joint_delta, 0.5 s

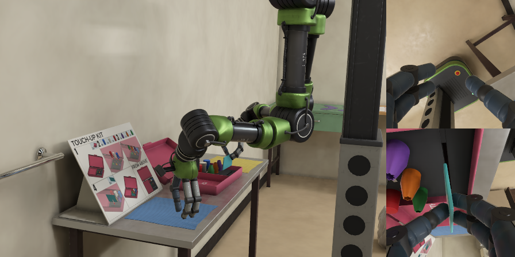R joints 51 5 78 52 -79 137, 414 -404 952, 3 59 -81, -100 6 0, 0, tips 0 -8 144, 12 8 146, -12 7 147. L joints 59 -8 107 41 -103 88, 303 458 1002, 0 0 -100, 76 -65 0, 34, tips 0 26 146, 12 -25 147, -12 -25 147. Torso joints 844. Base. Camera -112 1548 1418, 33 -93 -17, -94 -34 2

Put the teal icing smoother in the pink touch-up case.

R501503476501513481501t500511494i500491496m500489495 L500500500500501500499t500500500i500501500m500501500 B500500500
